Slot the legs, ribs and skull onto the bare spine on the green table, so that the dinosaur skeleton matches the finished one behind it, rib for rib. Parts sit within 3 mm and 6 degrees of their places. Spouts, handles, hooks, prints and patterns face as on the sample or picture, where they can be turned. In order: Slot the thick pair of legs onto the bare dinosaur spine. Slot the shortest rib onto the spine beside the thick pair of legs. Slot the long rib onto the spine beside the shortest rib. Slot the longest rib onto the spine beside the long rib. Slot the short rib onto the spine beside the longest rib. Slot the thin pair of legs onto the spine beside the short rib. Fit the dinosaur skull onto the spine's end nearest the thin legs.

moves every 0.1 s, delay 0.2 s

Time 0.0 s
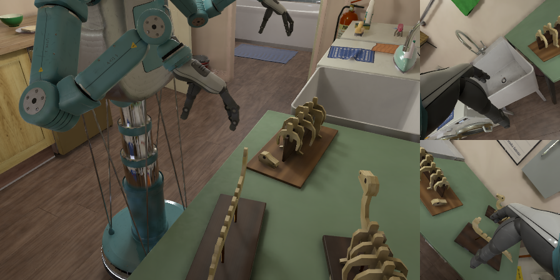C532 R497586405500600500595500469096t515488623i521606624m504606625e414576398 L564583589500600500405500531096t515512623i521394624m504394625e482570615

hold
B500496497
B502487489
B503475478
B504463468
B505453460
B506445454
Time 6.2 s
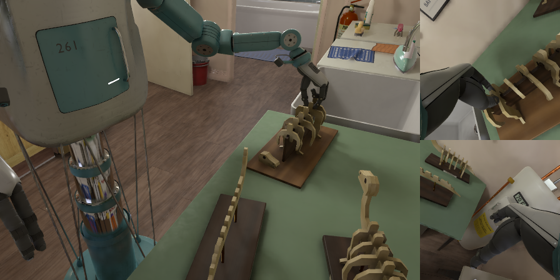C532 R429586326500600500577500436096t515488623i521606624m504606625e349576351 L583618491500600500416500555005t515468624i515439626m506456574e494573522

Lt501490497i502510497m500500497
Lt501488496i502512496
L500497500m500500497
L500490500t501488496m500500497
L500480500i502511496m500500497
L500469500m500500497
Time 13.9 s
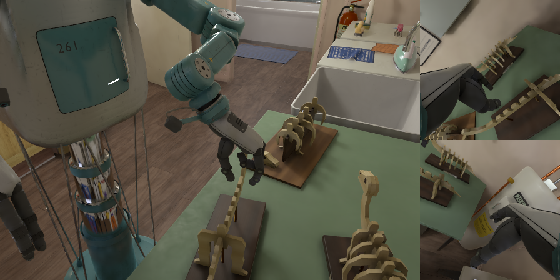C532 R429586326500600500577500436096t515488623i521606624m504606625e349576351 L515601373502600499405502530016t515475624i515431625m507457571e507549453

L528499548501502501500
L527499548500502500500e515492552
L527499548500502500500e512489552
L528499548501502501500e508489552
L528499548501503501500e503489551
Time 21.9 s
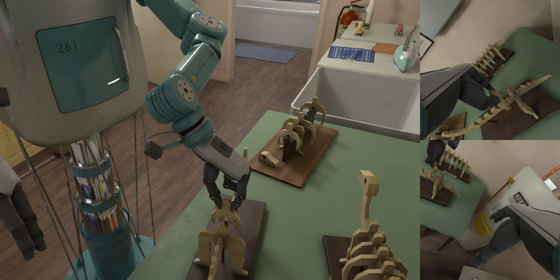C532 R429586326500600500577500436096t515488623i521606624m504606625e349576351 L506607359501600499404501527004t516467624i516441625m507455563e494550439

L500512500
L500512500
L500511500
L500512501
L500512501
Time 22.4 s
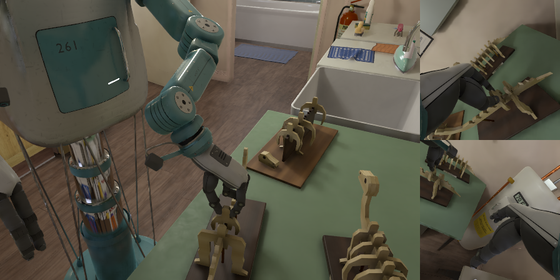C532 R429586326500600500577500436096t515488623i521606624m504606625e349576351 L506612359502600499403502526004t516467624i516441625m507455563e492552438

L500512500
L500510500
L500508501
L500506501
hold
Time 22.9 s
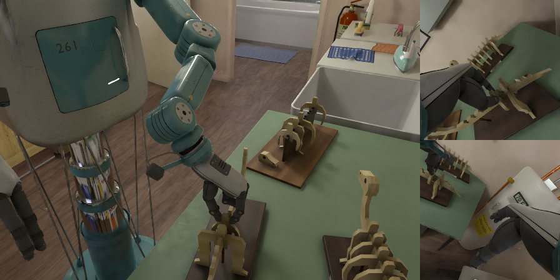C532 R429586326500600500577500436096t515488623i521606624m504606625e349576351 L506617359502600499403502526004t516467624i516441625m507455563e491554438

hold
L500501501t501495498i501506498
L500499501t501500500i500501500
Lt500501500i500499500
L500498500t500501500i500498500
L500492500t500502500i500498500
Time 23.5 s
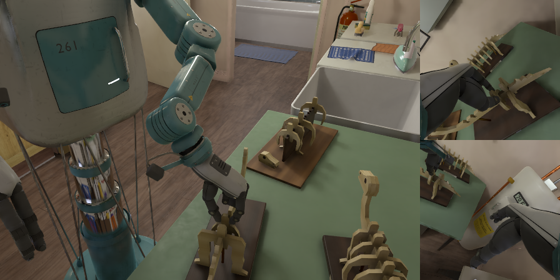C532 R429586326500600500577500436096t515488623i521606624m504606625e349576351 L506617359502600499403502526006t516468624i516441625m507455563e491554438

L501484501t500502500i500497500
L503474505t499506500i499493500m500502503
L507467511m500501503e521485510
L514467524501501500500m499501507
L522472536501502501500t500501501i500498500
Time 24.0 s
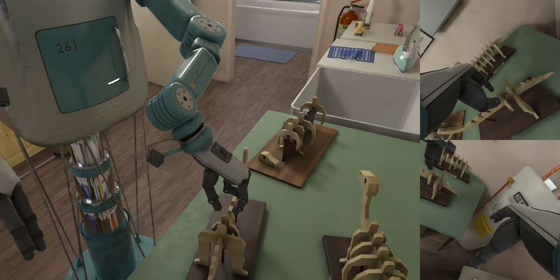C532 R429586326500600500577500436096t515488623i521606624m504606625e349576351 L507608361502600499403502526012t516473624i515435625m507456564e494552439

L527482545501503501500t500500501i500499500
L529490548m500500502e533496549
L528497549500502500500m500500502e528496551
L528499549500503500500m500500502e523496553
L529501550501504501500m500500502e519495555
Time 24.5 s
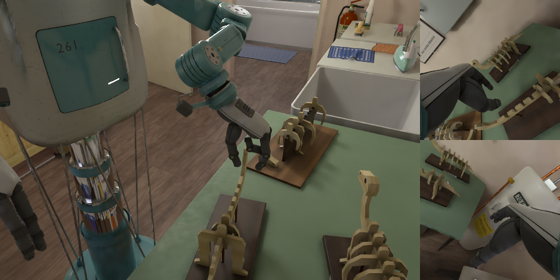C532 R429586326500600500577500436096t515488623i521606624m504606625e349576351 L519598382501600499404502529016t515475625i515431625m506456570e511548458

L530500549501503501500m500500502
L529500549500503500500m500500502
L529500549500503500500m500500502
L529501549501504501500
L529500549501504501500e499485551
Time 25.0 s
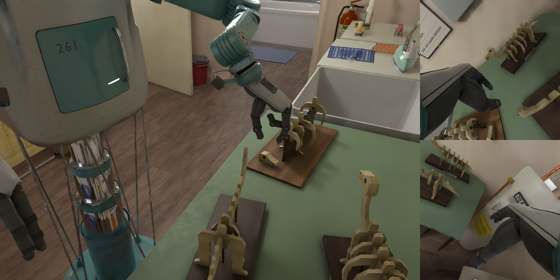C532 R429586326500600500577500436096t515488623i521606624m504606625e349576351 L534598408501600499407502535016t515475625i515431625m506457573e520545487

L529500549500504500500e495483550
L529500549500504500500
L529500549500503500500
L529501549500503500500
L529500549500504500500
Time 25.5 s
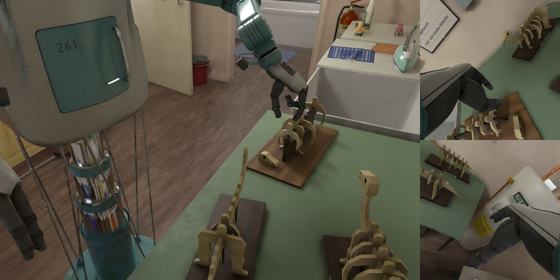C532 R429586326500600500577500436096t515488623i521606624m504606625e349575351 L549598434501600500409501542016t515475625i515431625m506457574e518538515

L528500549501504501500
L529500549500503500500
L529500549500503500500
L529500550500503500500
L529500549500503500500
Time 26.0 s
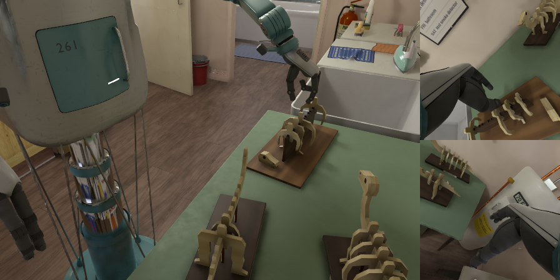C532 R429586326500600500577500436096t515488623i521606624m504606625e349576351 L563598458500600500412500548016t515475625i515431625m506457574e510531533

L529501549500503500500
L529504548501503500500
L528509547501503500500
L526514545
L520521535500502500500
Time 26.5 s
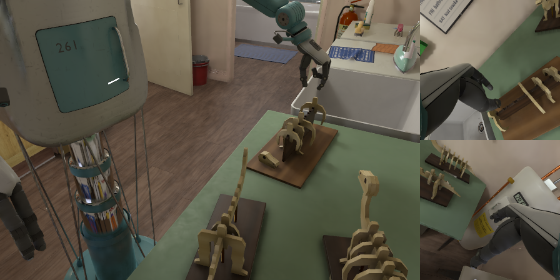C532 R429586326500600500577500436096t515488623i521606624m504606625e349576351 L580599487500600500415500553016t515475625i515431625m506457574e505527541

L513525523
L507523512
L502516504
L500508500
L500503500
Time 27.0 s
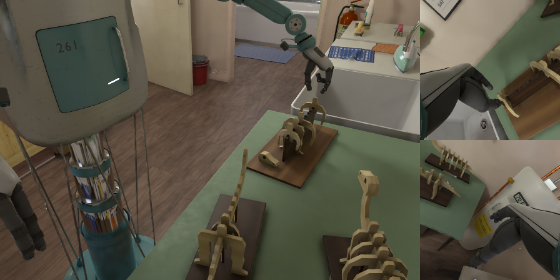C532 R429586326500600500577500436096t515488623i521606624m504606625e349576351 L588610501500600500416500554016t515475625i515431625m506457574e507531537

hold
hold
L501504499
L503509498500501500500
L503514498e505506491
L501516499t500496500i500503500
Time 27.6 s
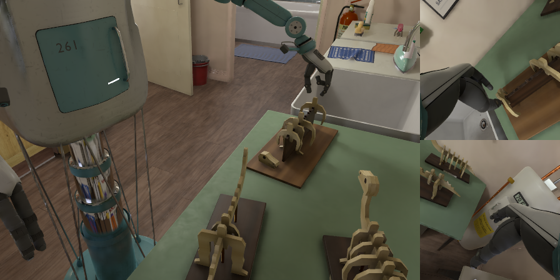C532 R429586326500600500577500436096t515488623i521606624m504606625e349575351 L588611500500600500416500554016t515475625i515431625m506457574e508533536

L501513500t500494500i500505500
L500510500i500505500
Lt499495500i500505500
Lt499495500i500505500
Lt500495500i501506500
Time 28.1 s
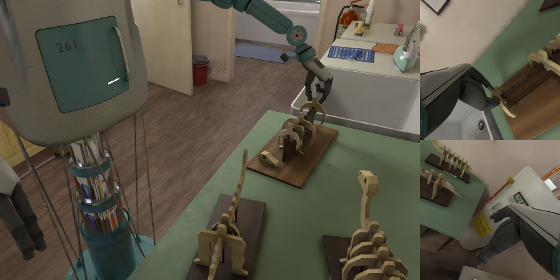C532 R429586326500600500577500436096t515488623i521606624m504606625e349575351 L589618500500600500417500555011t516471625i515434626m506457574e510536533

Lt500495500i500506500
Lt501496499i501504499
Lt501491497i501508497m500500498
Lt501486495i502512495m500500497
Lt501486495i502513495
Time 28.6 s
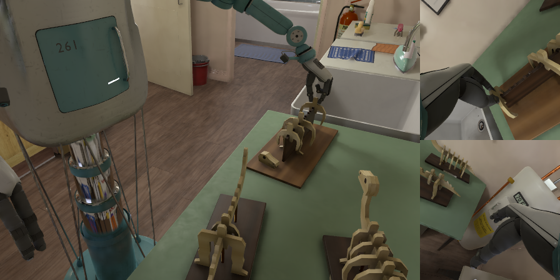C532 R429586326500600500577500436096t515488623i521606624m504606625e349575351 L589618500500600500416500555004t515467625i515439626m506457574e510536533

L500499500t501486495i502514495m500500497
L500493500m500500497
L500485500m500500497
L499474499m500500497
L498465498
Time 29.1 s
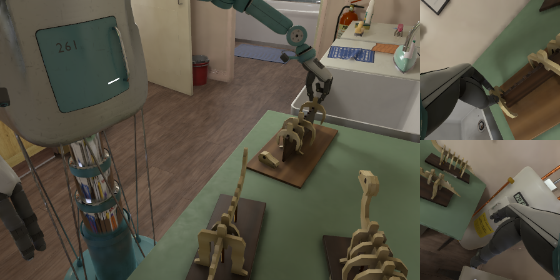C532 R429586326500600500577500436096t515488623i521606624m504606625e349575351 L589618500500600500417500555002t515465624i516440625m506456571e509536533

L496457491500499500500m500500497
L493455482
L490460470500498500500m500500497
L487469460500498500500
L485482453500497500500
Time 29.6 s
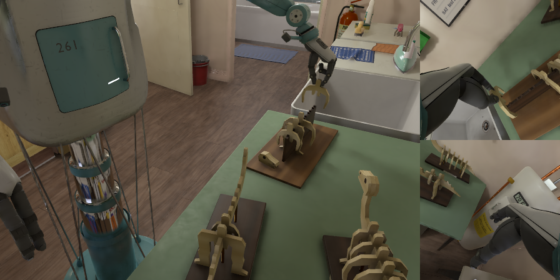C532 R429586326500600500577500436096t515488623i521606624m504606625e349575351 L588601497500600500416500554002t515465624i516440625m506456567e506527539

L484491449500497500500m500499498
L483498448500497501500
L483500448499497501500
L481501448499497500500e514506478
L480502449500497500500e515505474
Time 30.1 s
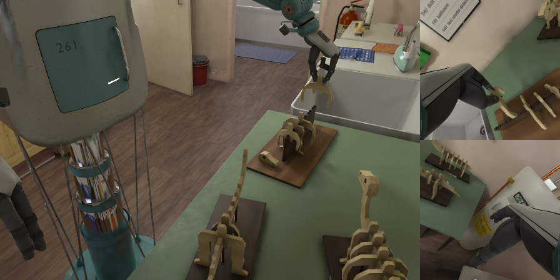C532 R429586326500600500577500436096t515488623i521606624m504606625e349575351 L579590472500600501414500550003t515465624i516440625m507455563e509527535

L478502450500497500500
L477502450500497500500
L475502451500497500500
L474502452500497500500
L472502453500497500500
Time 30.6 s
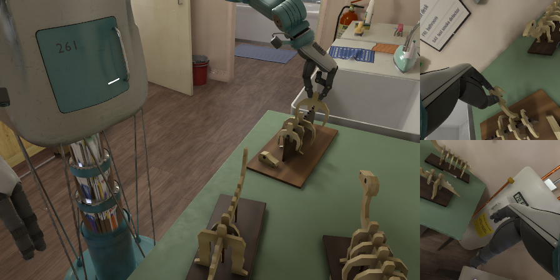C532 R429586326500600500577500436096t515488623i521606624m504606625e349576351 L570590447500600500411500546003t515465624i516440625m507455563e516531522

L471502453500497500500
L470502454500496500500e506508460
L468502455500496500500e504506459
L467501456500497500500e502505457
L466501457500497500500
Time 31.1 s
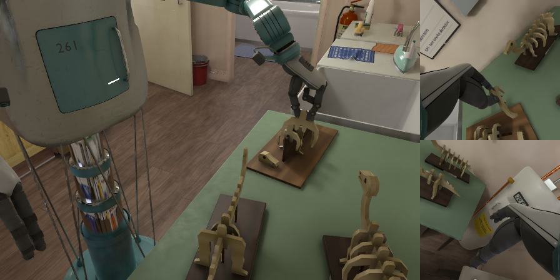C532 R429586326500600500577500436096t515488623i521606624m504606625e349576351 L554591419500600500408500540003t515465624i516440625m507455563e521537502

L465502458500497500500
L464502458500497500500
L464502459500497500500
L463502460e486504455
L462503461499498500500e483502455
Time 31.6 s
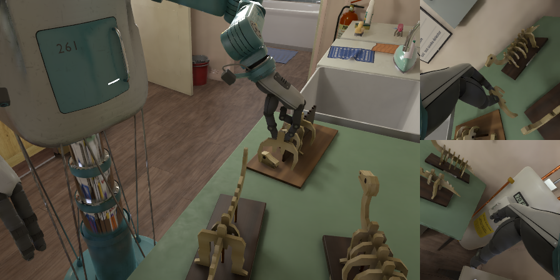C532 R429586326500600500577500436096t515488623i521606624m504606625e349576351 L537592398500600500406500535003t515465624i516440625m507455563e520541478

L463505461499498499500e479504455
L464511462500498499500e475507457
L466517465500498500500e473509461
L474522473
L484525482
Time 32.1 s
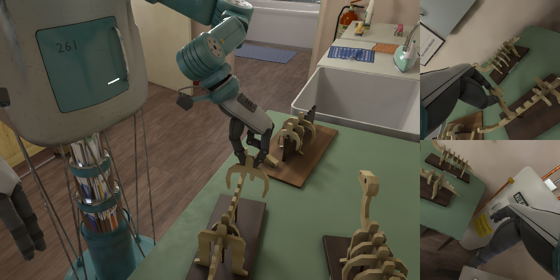C532 R429586326500600500577500436096t515488623i521606624m504606625e349576351 L516595375501600500405501530003t515465624i516440625m507455563e510544454

L493521491
L498515497
L500507500
hold
hold
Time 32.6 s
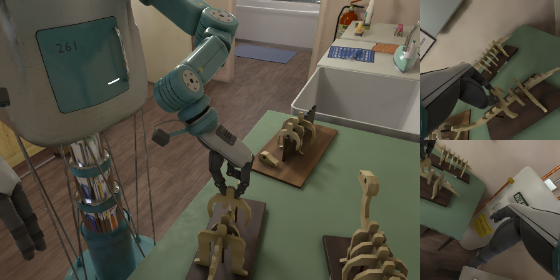C532 R429586326500600500577500436096t515488623i521606624m504606625e349576351 L508605366500600500404500529003t515465624i516440625m507455563e501549445

L500500500500499500500
hold
L500501500500499499500
L499503500499499497500
L498507500498498497500
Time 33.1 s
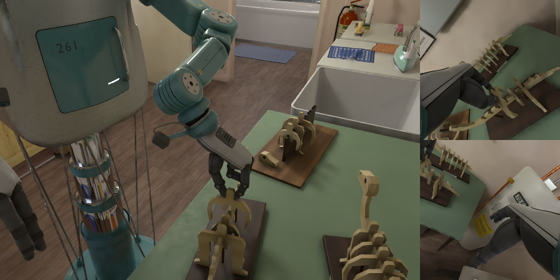C532 R429586326500600500577500436096t515488623i521606624m504606625e349576351 L508606366500600500404500528003t515465624i516440625m507455563e501549445

L499509500499499498500
L500511500
L500512501
L499512501
L500511500
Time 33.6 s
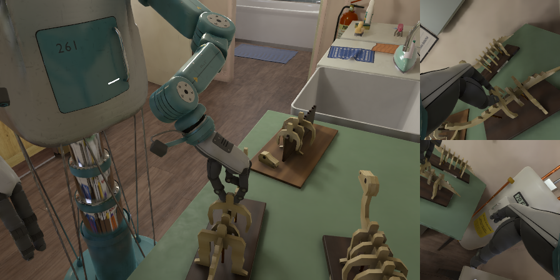C532 R429586326500600500577500436096t515488623i521606624m504606625e349576351 L508609366504600499404504527003t515465624i516440625m507455563e500551444

L500510500
L500510500
L500509500
L500507500
L500505500
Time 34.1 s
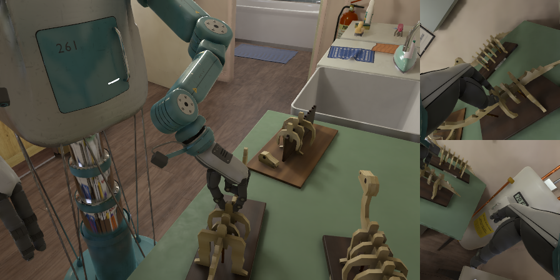C532 R429586326500600500577500436096t515488623i521606624m504606625e349576351 L508615366504600499404504527003t515465624i516440625m507455563e498554444

hold
hold
L500501501t502490497i502510497
L500499501t501497499i501504499e502496499
Lt500501500i500499500
L500498500
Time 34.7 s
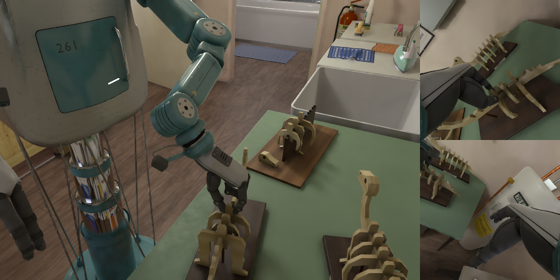C532 R429586326500600500577500436096t515488623i521606624m504606625e349576351 L508617366504600498404505527003t515465624i516440625m507455563e497555444

L500492500t499501500i499498500
L500485501t500502500i500498500
L502475504t500506500i500494500m500500502
L506468510t500508500i500493500
L514467522501502501500t500506500i499495500m500501507
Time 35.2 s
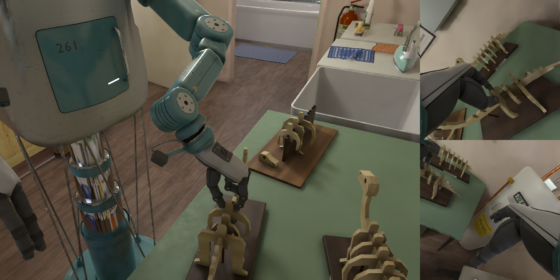C532 R429586326500600500577500436096t515488623i521606624m504606625e349576351 L508614367504600498404504527007t515468624i515437626m507455563e499553445

L521472535501503501500m500500506e532485534
L526481543500503500500m500500506e532487544
L527490546500503500500
L528495547501504501500
L528499548501504501500m500500502
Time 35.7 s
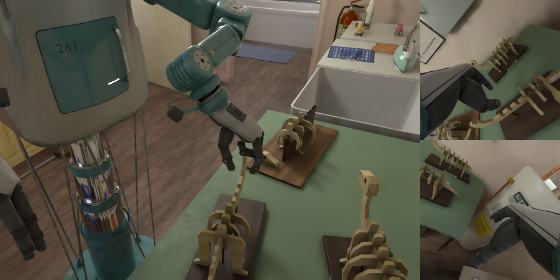C532 R429586326500600500577500436096t515488623i521606624m504606625e349576351 L516599380504600498405504530017t515475624i515431626m507456570e512546459

L529500548501504501500e515491555
L529500548501504501500e511488555
L528500548501504501500m499500502
L528500548501505501500
L528500548500505501500
